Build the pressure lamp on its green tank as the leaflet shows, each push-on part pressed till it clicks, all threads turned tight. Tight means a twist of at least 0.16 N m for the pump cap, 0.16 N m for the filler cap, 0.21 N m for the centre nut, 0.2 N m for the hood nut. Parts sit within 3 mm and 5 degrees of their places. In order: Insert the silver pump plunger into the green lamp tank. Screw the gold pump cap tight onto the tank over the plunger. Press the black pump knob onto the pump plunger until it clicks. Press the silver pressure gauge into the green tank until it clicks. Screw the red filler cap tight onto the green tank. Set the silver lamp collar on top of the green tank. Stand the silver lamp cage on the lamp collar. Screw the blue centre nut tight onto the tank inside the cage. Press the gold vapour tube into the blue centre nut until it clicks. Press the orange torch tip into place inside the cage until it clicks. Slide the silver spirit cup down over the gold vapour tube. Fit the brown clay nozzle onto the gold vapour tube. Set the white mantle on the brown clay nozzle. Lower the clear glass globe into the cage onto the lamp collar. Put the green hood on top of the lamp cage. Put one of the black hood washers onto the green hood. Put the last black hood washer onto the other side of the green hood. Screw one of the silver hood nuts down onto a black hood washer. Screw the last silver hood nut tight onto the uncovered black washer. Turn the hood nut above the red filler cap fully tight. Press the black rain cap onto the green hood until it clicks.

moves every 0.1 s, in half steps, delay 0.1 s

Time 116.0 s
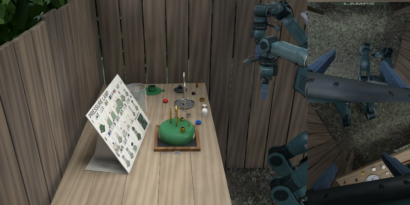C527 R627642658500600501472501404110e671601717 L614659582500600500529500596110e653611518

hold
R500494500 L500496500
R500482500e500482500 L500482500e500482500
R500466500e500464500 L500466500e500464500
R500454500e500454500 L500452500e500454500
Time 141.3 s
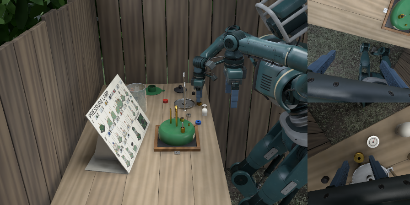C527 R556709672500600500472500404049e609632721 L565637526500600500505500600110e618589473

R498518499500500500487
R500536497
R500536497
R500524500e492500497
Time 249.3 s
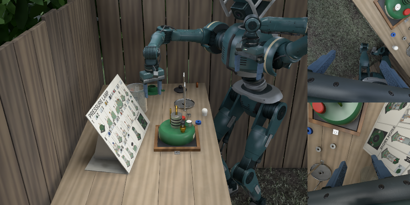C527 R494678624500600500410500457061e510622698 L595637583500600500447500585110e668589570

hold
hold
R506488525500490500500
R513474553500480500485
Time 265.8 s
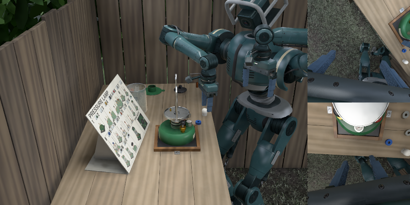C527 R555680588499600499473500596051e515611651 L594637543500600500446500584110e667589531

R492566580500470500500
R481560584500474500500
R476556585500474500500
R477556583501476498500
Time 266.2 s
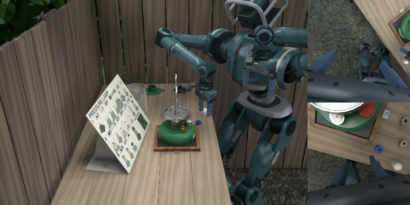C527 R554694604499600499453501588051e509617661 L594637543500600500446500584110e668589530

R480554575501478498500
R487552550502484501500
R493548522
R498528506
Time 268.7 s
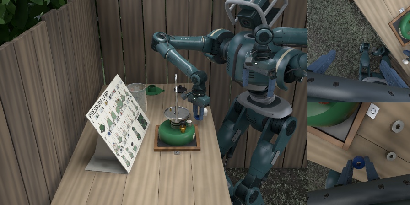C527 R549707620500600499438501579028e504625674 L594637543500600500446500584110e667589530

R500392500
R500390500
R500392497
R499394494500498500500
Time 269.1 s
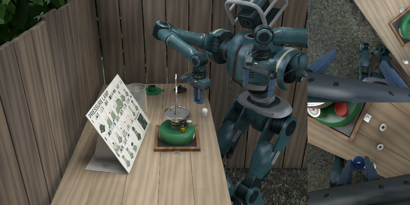C527 R549684620499600499438500579028e507612680 L594637543500600500446500584110e667589530

R499398479500492500500
R496406462500486500500e519460482
R496420439500478500500e520464455
R495436421500470500500
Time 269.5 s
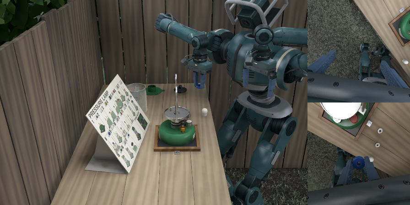C527 R548662614499600499432500574028e511603681 L594637543500600500446500584110e667589531

R487458415500466500500
R478476417500464500500
R461494430500464500500
R447510444499464502500
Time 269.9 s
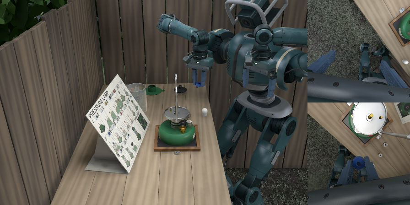C527 R544654595500600500414500551028e514601664 L594637543500600500446500584110e667589530

R429528461499464502500
R417542474499464502500
R411548482500466500500
R418548485500470500500
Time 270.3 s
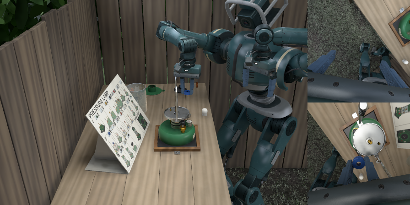C527 R530661588499600500405499530028e512608662 L594637543500600500446500584110e668589530

R446546492499480502500
R477542497499490502500
R493526500
hold
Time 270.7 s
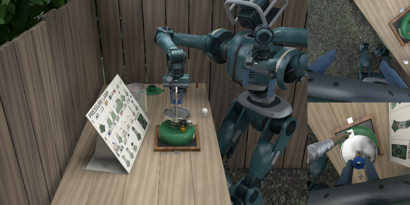C527 R520670587499600500402499518028e509615662 L594637543500600500446500584110e668589530

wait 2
R500500500
R500504500
R500508500
R500510500
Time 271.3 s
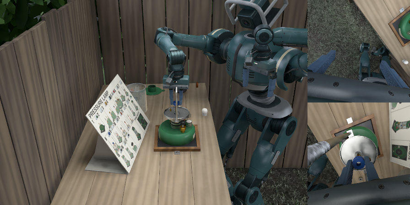C527 R520671587499600500402499518028e509616662 L594637543500600500446500584110e668589530

R500510500
R502510501
R502510501
R500510500
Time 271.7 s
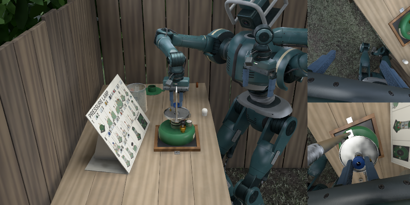C527 R520674587499600499402499518028e509617662 L594637543500600500446500584110e667589530

R500510500e501498498
R500510500
R500508500
R500508500
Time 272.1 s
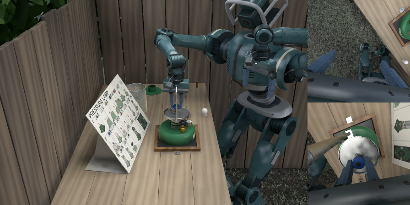C527 R520676587499600500402499518028e509617662 L594637543500600500446500584110e667589530

R500510500
R500510500
R500510500
R500510500
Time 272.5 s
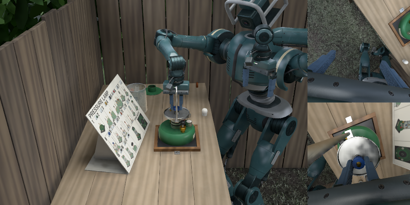C527 R520678587499600500402499518028e508618661 L594637543500600500446500584110e667589531

R500508500
hold
hold
R500500500500542500506
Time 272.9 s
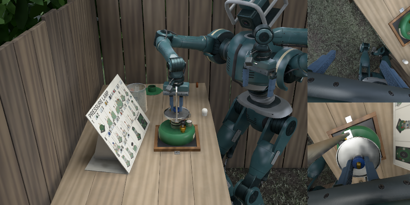C527 R520679587499600500402499518028e508619661 L594637543500600500446500584110e667589531

R500500500500586500500
R500500500500602500500
R500500500500602500500
R500500500500602500500
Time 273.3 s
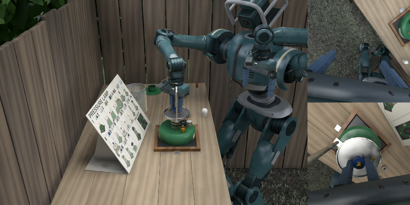C527 R520679587499600500435500576029e509617661 L594637543500600500446500584110e667589531

R501500498500602500500e506482499
R501500498500604500500
R501500498500602500500
R501502498500604500500
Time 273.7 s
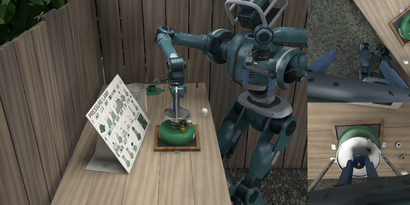C527 R520679587499600500497500600029e510614661 L594637543500600500446500584110e667589531

R501502498500604500500
R501502498500604500500
R500502497500588500510
R500502497500518500505e504492498
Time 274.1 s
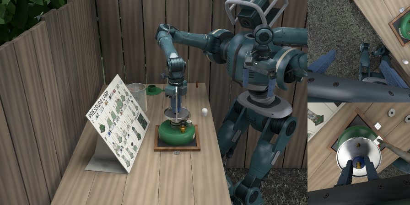C527 R520679587499600500566500575029e511611661 L594637543500600500446500584110e667589531

R500502497500440500500
R501500498500402500500
R500500500500396500500
R499500502500396500500
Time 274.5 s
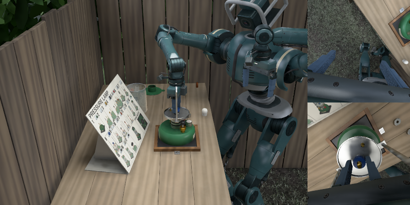C527 R520680587499600500530500595034e510612661 L594637543500600500446500584110e668589531

R500500500500396500500
R500500500500396500500
R500500500500394500500
R500500500500394500500e498506503
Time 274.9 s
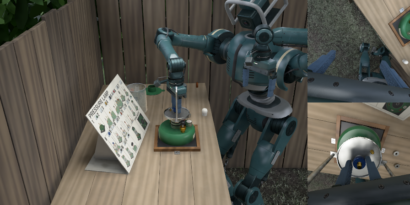C527 R520679587499600500455500589034e509616661 L594637543500600500446500584110e667589531

R500502500500396500500
R500500500500396500500
R500500500500410500491
R500500500500482500500
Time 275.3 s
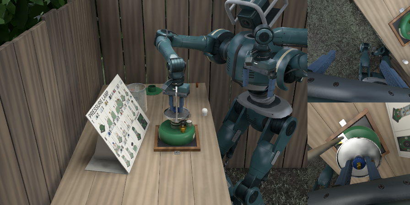C527 R520680587499600500405499533033e508618661 L594637543500600500446500584110e667589531

R500500500500560500500
R500500500500598500500
R500500500500604500500
R500500500500604500500
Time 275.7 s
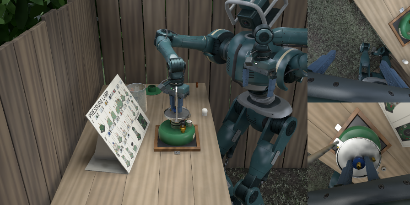C527 R520680587499600500427500568029e509618661 L594637543500600500446500584110e667589531

R501500498500604500500e506482499
R501500498500606500500
R501500498500604500500
R501500498500604500500
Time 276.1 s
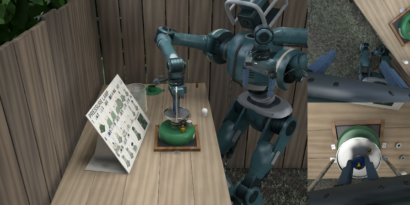C527 R519680587500600500495500600029e509615661 L594637543500600500446500584110e667589531

R501500498500600500500
R502500497500576500500
R502500497500550500500
R501500496500538500500
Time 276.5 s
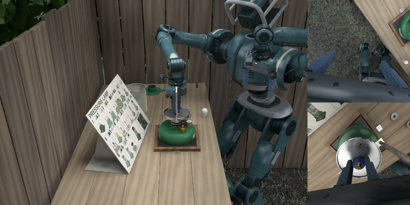C527 R520680587500600500556500583029e510612661 L594637543500600500446500584110e667589531

R501500496500534500500
R501500496499534502500
R501500496497524500510
R501500496498476499505
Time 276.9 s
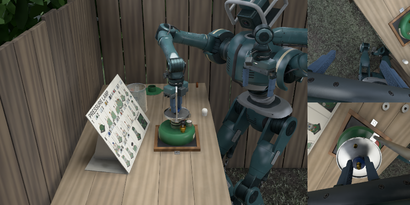C527 R520680587499600500575500566029e511611661 L594637543500600500446500584110e667589531

R501500498500424500500e497506500
R500500500500400500500
R500500500500396500500
R500502500500396500500
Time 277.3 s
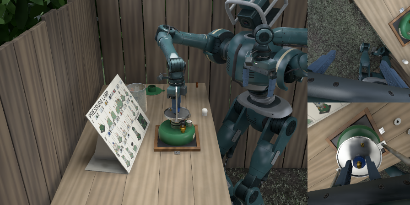C527 R520680587500600500530500595034e510612661 L594637543500600500446500584110e668589530

R500500500500394500500
R499500502500394500500
R499500502500396500500
R500500500500396500500
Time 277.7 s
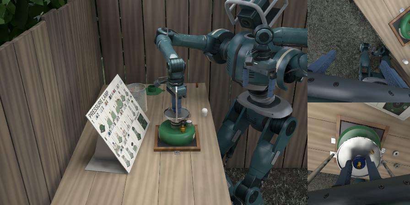C527 R520680587500600500455500589034e509616661 L594637543500600500446500584110e667589530

R500500500499394502500e499504502
R500500500500396500500
R500500500500410500491
R500502500500480500500
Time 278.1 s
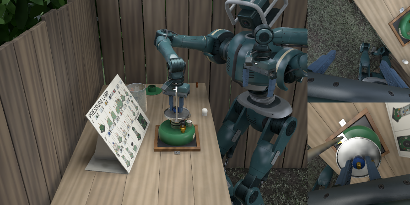C527 R520680587499600500403500526030e508619661 L594637543500600500446500584110e667589531

R500500500500558500500
R500500500500598500500
R500500500500606500500
R500500500500604500500
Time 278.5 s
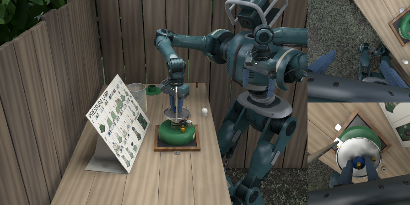C527 R520680587499600500426500567029e509618661 L594637543500600500446500584110e667589531

R501500498500606500500
R501500498500604500500e506482499
R501500498500604500500
R501500498500604500500
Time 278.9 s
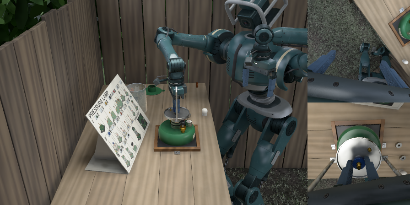C527 R520680587499600500495500600029e509615661 L594637543500600500446500584110e667589531

R501500498500604500500
R501500498500604500500
R502500497500598500500
R501500496500562500500
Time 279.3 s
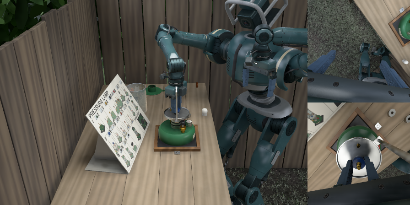C527 R520680587499600500572500569029e511611661 L594637543500600500446500584110e667589531

hold
hold
R500500497497500500500
hold
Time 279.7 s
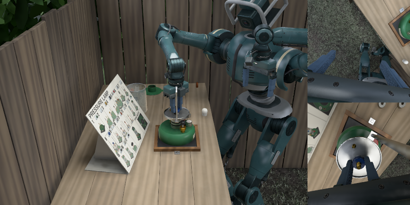C527 R520680587500600501579500561029e511611660 L594637543500600500446500584110e667589531

hold
R500500497500454500510
R500500497500412500505
R500500497500394500500e496512502
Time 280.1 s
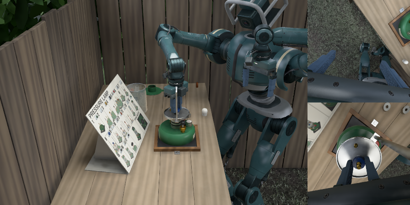C527 R520680587500600500564500576034e511611661 L594637543500600500446500584110e667589531

R500502500500394500500
R500500500500396500500
R500500500500394500500
R500500500500394500500
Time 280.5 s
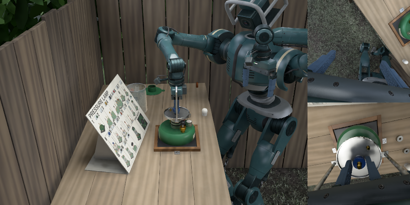C527 R520680587499600500492500600034e510614661 L594637543500600500446500584110e668589531

R500500500500394500500
R500500500500396500500e497508500
R500500500500396500500
R500500500500396500500
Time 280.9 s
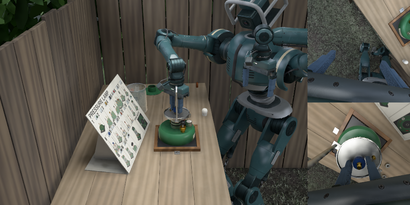C527 R520680587499600500418499557034e509618661 L594637543500600500446500584110e667589531

R499502502500408500491
R499502502500482500500
R500500500500560500500
R500500500500596500500
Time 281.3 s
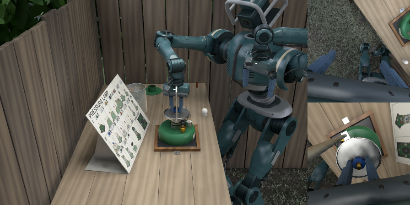C527 R520680587499600500406499535029e508619661 L594637543500600500446500584110e667589531

R500500500500604500500e504482501
R500500500500606500500
R501500498500606500500
R501500498500604500500
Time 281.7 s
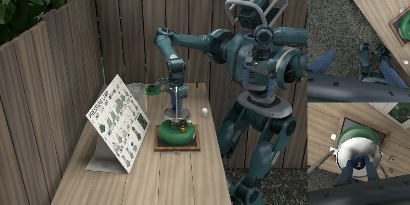C527 R520680587499600500457500590029e509616661 L594637543500600500446500584110e667589531

R501500498498604499500
R501500498500606500500
R501500498500604500500
R501498498499604502500
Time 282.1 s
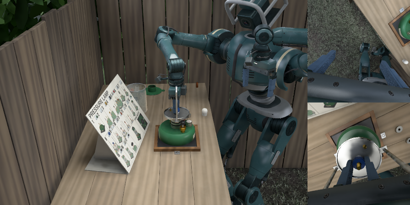C527 R520680587500600500533500594029e510614661 L594637543500600500446500584110e667589530

R500498497500590500510e508480496
R501498496498518499505
R501500498500440500500
R499502502500402500500
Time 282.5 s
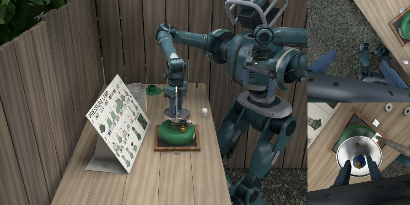C527 R520680586500600500563500578034e511611660 L594637543500600500446500584110e668589530

R499502502500396500500
R500500500500396500500
R500500500500396500500
R500500500500396500500
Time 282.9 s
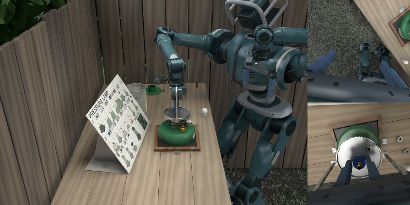C527 R520680587500600500491500600034e509615661 L594637543500600500446500584110e667589530

R500500500500394500500
R500500500500394500500e499506502
R500500500500396500500
R500500500500396500500
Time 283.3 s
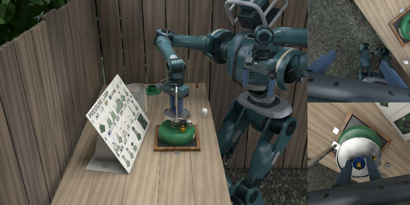C527 R520680587500600500423500564034e509618661 L594638543500600500446500584110e667589531

R500500500500410500491
R500500500500482500500
R500500500500560500500
R500500500500598500500
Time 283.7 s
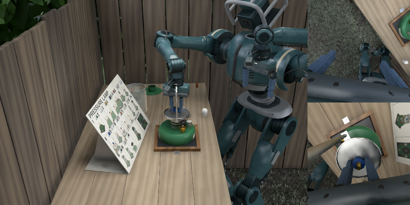C527 R520680587499600500406499535029e508619661 L594637543500600500446500584110e667589531

R500500500500604500500
R500500500500604500500e504482501
R501500498500604500500
R501500498500604500500
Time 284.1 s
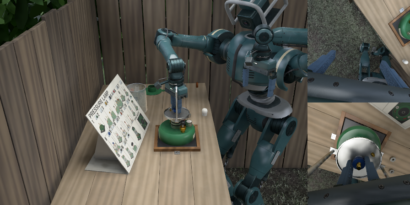C527 R520680587500600500457500590029e509617661 L594637543500600500446500584110e667589531

R501500498500606500500
R501500498499606502500
R501500498499604502500
R501500498498604499500
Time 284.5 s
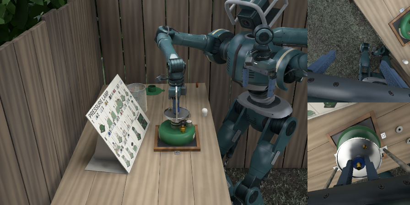C527 R520680587499600500533500594029e510614661 L594637543500600500446500584110e667589531

R502500497498590499510
R500500497500518500505
R500500500500440500500
R500500500500402500500e496510502
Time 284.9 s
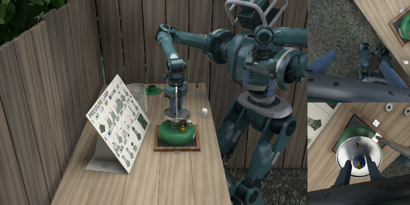C527 R520680587499600500563500578034e510612661 L594637543500600500446500584110e667589531

R500500500500396500500
R500500500500396500500
R500500500500394500500
R500500500500394500500
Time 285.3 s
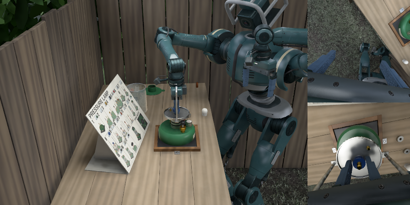C527 R520680587500600500491500600034e509615661 L594637543500600500446500584110e667589531

R500500500500394500500
R499500502500396500500
R500500500500396500500e498506499
R500502500500396500500
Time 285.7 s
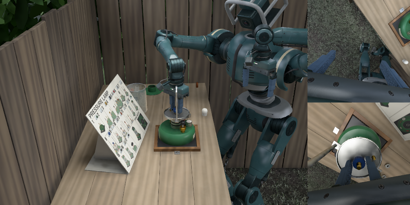C527 R520680587500600500423500564034e508618661 L594637543500600500446500584110e667589531

R500500500500410500491
R500500500500482500500
R500500500500560500500
R500500500500598500500
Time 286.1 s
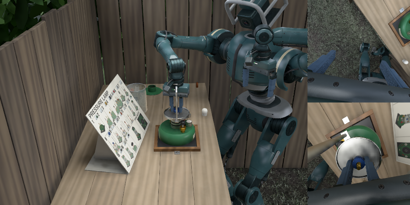C527 R520680587500600500406500534029e508620661 L594637543500600500446500584110e668589530

R500500500499606502500
R500500500500604500500
R501500498500604500500e506482499
R501500498500606500500
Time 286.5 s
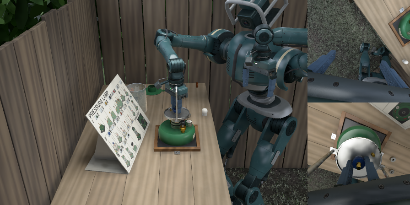C527 R520680587500600500457500590029e509618661 L594637543500600500446500584110e667589530

R501500498500604500500
R501500498500604500500
R501500498500600500500
R500500497500578500500
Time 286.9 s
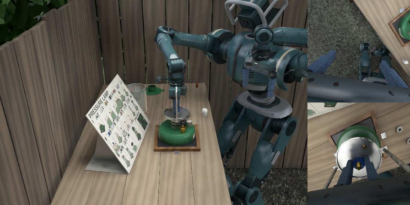C527 R520680587500600500541500591029e510613661 L594637543500600500446500584110e667589531

R500500497500550500500
R500500497500536500500
R500500497500534500500
R500500497500534500500
